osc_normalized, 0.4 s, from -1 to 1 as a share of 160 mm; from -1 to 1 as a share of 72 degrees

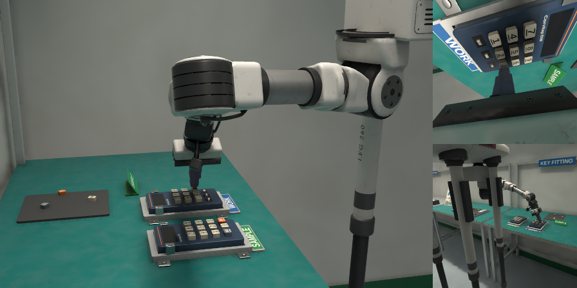R 481 -351 58, -5 -42 -91, 99 -13 1, 0. Base. Camera 844 863 508, -32 -91 -27, -94 33 0

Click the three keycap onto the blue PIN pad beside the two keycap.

[0.001, -0.007, -0.044, 0.000, 0.000, 0.000, 1.00, 0.000, 0.000, 0.000]
